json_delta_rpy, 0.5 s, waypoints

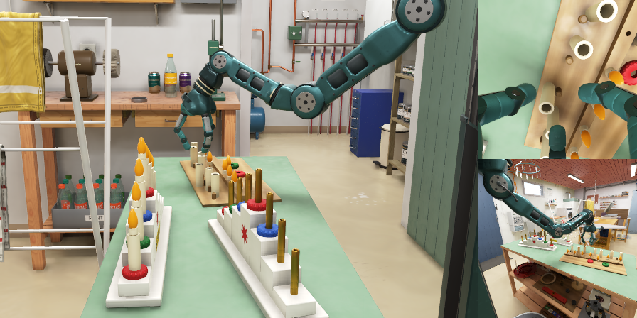R 634 -139 119, -1 0 -100, -99 -11 1, 49, tips 0 -33 152, 28 16 152, -29 17 153. Base. Camera 343 1350 479, 11 -96 -25, -99 -12 1

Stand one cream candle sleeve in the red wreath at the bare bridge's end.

{"arm": {"position": {"x": 6.5, "y": -57.6, "z": -27.8}, "rotation": {"roll": -0.2, "pitch": -0.2, "yaw": -7.8}, "grip": 0.34, "thumb": {"thumb_x": 0.0, "thumb_y": -0.1, "thumb_z": 0.0}, "index": {"index_x": -0.1, "index_y": -0.4, "index_z": -0.1}, "middle": {"middle_x": 0.1, "middle_y": -0.1, "middle_z": 0.1}}}
